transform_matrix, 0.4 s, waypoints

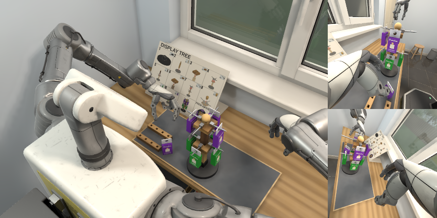R 568 -242 354, 0 0 -100, 64 77 0, 60, tips 12 12 134, 26 89 136, 7 89 136, -11 43 71. L 530 225 202, -48 -38 -79, -61 79 -1, 60, tips 12 -12 134, 26 -89 135, 7 -89 135, -11 -44 71. Base. Camera -141 -380 1192, 51 47 -72, 63 -77 -5
right matrix: -0.767 0.642 0.003 0.568 0.642 0.767 -0.004 -0.242 -0.005 -0.001 -1.000 0.354; gripper: 0.060; thumb: 0.012 0.012 0.134; index: 0.026 0.089 0.136; middle: 0.007 0.089 0.136; ring: -0.011 0.043 0.071
left matrix: -0.629 -0.612 -0.480 0.530 -0.478 0.791 -0.382 0.225 0.613 -0.011 -0.790 0.202; gripper: 0.060; thumb: 0.012 -0.012 0.134; index: 0.026 -0.089 0.135; middle: 0.007 -0.089 0.135; ring: -0.011 -0.044 0.071
base: 0.000 0.000 0.000

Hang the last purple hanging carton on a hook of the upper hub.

right matrix: -0.767 0.642 0.003 0.568 0.642 0.767 -0.004 -0.243 -0.005 -0.001 -1.000 0.353; gripper: 0.061; middle: 0.007 0.088 0.136
left matrix: -0.504 -0.754 -0.421 0.502 -0.576 0.657 -0.487 0.198 0.644 -0.002 -0.765 0.111; thumb: 0.013 -0.013 0.134; ring: -0.011 -0.044 0.070
